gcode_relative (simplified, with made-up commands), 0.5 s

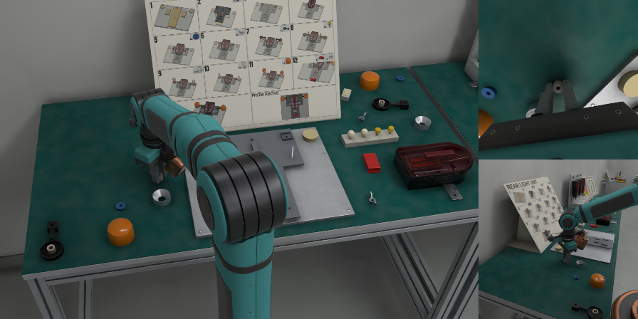R 590 105 14, 0 0 -100, 70 -71 0, 19. Base. Camera -460 141 1035, 71 -17 -68, -23 -97 1

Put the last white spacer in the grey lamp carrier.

G91 G1 X-1.1 Y-32.0 Z56.9 A0.0 B0.0 C0.0 S14.8
